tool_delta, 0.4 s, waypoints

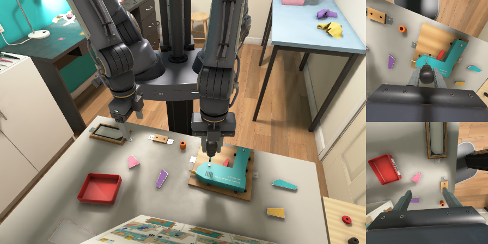R -170 467 470, 0 100 0, 30 0 95, 80. L 72 485 387, 2 100 -2, 100 -3 -7, 31. Base. Camera 616, -2 70 72, 100 2 0

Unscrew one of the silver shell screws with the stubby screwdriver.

R500500500500500500500 L501499518501501500469 B500500500
